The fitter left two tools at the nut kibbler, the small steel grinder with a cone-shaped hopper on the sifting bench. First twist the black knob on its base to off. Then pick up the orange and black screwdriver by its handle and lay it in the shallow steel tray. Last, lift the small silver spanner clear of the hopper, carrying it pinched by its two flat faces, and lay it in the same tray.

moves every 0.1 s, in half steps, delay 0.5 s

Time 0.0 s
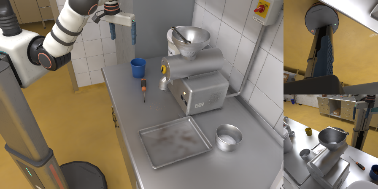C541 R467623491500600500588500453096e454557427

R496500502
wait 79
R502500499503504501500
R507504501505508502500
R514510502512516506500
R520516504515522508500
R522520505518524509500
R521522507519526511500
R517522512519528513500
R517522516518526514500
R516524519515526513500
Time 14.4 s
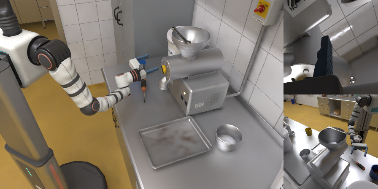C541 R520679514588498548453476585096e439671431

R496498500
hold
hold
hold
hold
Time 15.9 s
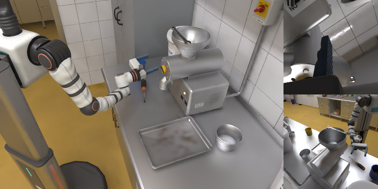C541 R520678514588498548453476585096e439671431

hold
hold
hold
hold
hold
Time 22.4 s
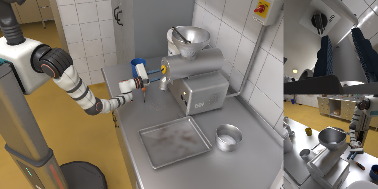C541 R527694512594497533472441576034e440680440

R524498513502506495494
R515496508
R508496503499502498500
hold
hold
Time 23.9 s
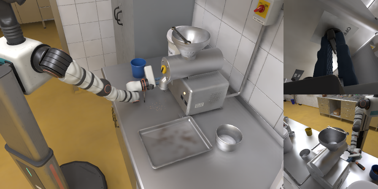C541 R538700514598489519479430568009e450670461

hold
hold
R499500498490500498500
R499498498478498495500
R499498498468498493500
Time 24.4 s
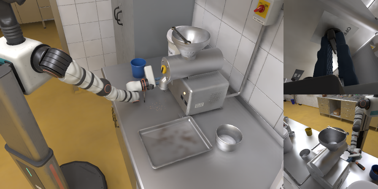C541 R538700514598489519479430568010e450669461

R499498498462496494500
R499498498460496495500
R499496498462496494500
R499496498462496496500
R500496500462498496500
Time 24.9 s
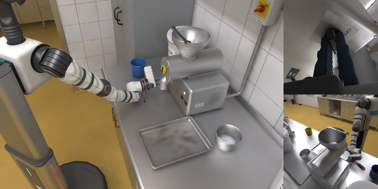C541 R538700514597488520477438575010e450670460

R500496500462498494500
R500496500460498495500
R500496500460500495500
R500494500462500494500
R500494500463500493500
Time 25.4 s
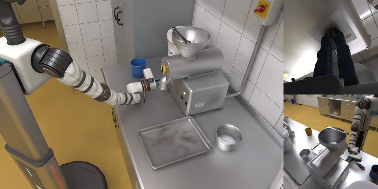C541 R538700514596491527472471591010e449672454

R500494500464500491500
R500494500463500489500
R500494500463500489500
R500494500463500489500
R500494500463500489500
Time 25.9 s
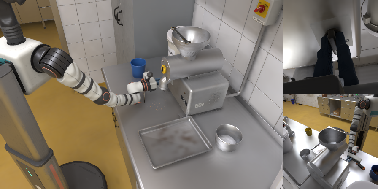C541 R538699514595494530471509595010e448674451

R499494503463500489500
R499494503463500489500
R499494503466500490500
R499494503471500490500
R499496503482500495500
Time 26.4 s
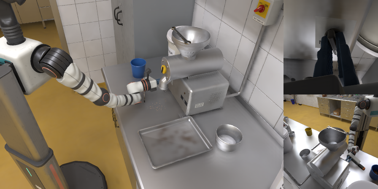C541 R538699514595495532474544586010e448674449

R500496500495500498500
hold
hold
R499496503497500499518
hold
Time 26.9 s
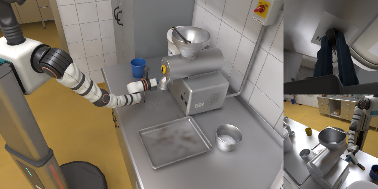C541 R538698514594496533479571567010e448675448

hold
R497500499
R492498497
R484496494
R471492490500500500504
R455488484
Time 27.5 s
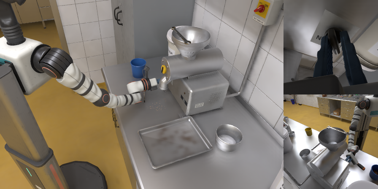C541 R538698514594496533479571567027e448674448

R450488484505504502514
R461490488512510507500
R473494491517516512517
R482502495520520515500
R486504498523522516516
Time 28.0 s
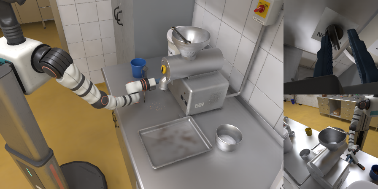C541 R535697513594497533479572567030e446676445

R486502498524522517500
R486502498524522517508
R485504496524522517500
R485504496524522517500
R486504498525522519500
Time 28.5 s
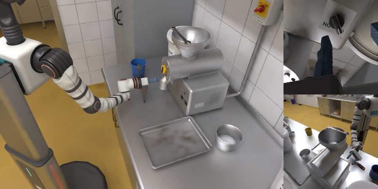C541 R526696510597502523481561577061e438680444

R484506499522522518500
R483506497522522518500
R483506497524522517503
R483506497524522517500
R482506500522522518500
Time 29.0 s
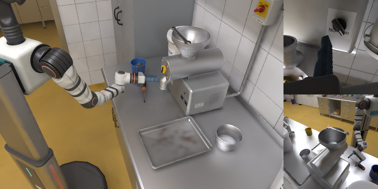C541 R523697510599515504490539592082e433680452

R482506500523522520500
R479508499523522520500
R479506499524522517500
R480506501524522517500
R480506501522522518500
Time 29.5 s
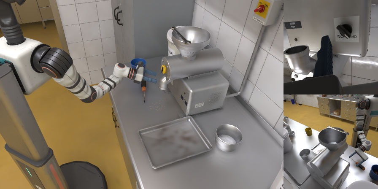C541 R519699509594533489506516599085e431678460

R480506501522522518500
R480506501522522518500
R479506501522522518500
R479506503522522518500
R479506503522522518500
